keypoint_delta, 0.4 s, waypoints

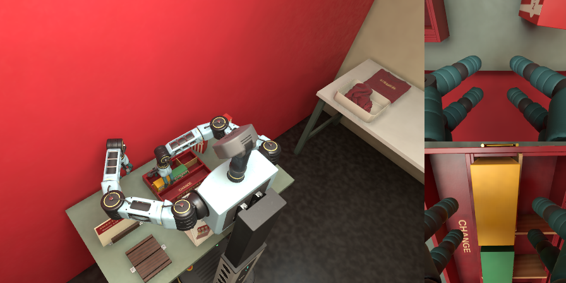R -131 1441 878, 0 100 0, -64 0 77, 69, tips 19 -42 131, 19 43 131, -19 43 131, -19 -43 131. L -337 1372 862, 0 100 0, -77 0 -64, 26, tips 19 21 131, 19 -21 131, -19 -20 131, -19 21 131. Base. Camera 1548, 7 78 62, 100 -9 0

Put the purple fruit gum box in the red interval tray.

R628468596494499489509500511t500500500i500501500m500501500r500499500 L500500500501500501501500501i500500500m500499500r500501500 B500500500
